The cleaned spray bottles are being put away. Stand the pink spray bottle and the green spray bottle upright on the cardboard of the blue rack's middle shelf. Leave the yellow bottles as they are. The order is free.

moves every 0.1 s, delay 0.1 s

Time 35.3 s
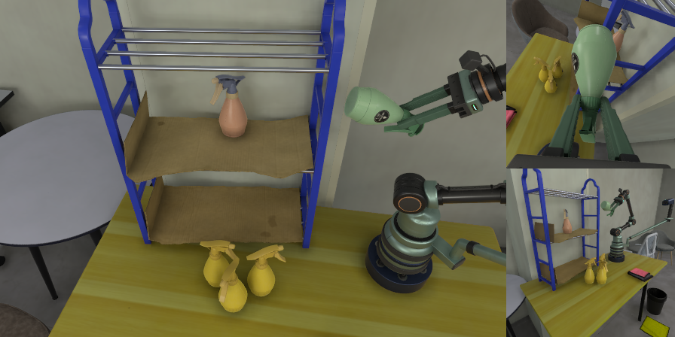C545 R573623413427563526516479596029

R490501524497518499500
R479501527499511498500
R470501527502503497500
R467501525507495496500
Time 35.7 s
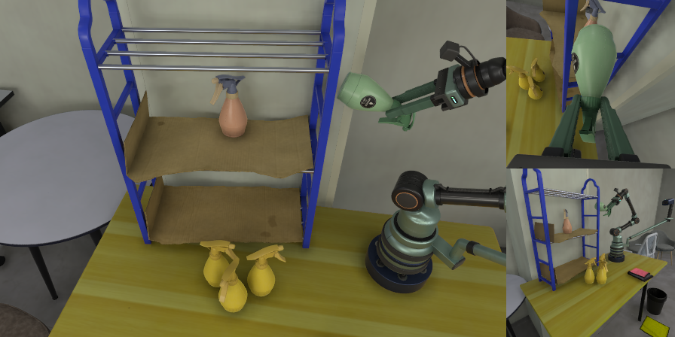C545 R569623423436566539538483591029

R468499521512490495500
R473496517514487495500
R478495514515487495500
R481495511515487496500
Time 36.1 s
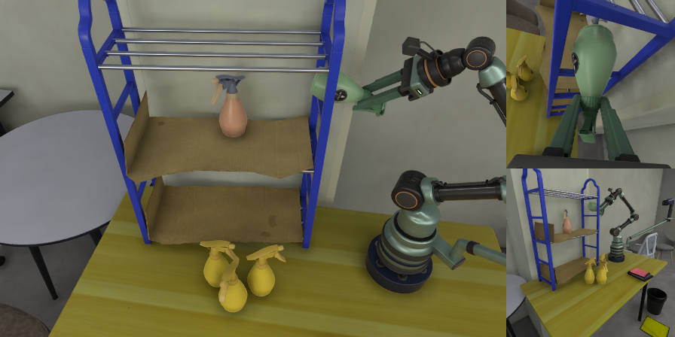C545 R556623432436565541526468591029

R483495510515488496500
R485495508516488496500
R486496507516488496500
R487496505516488497500
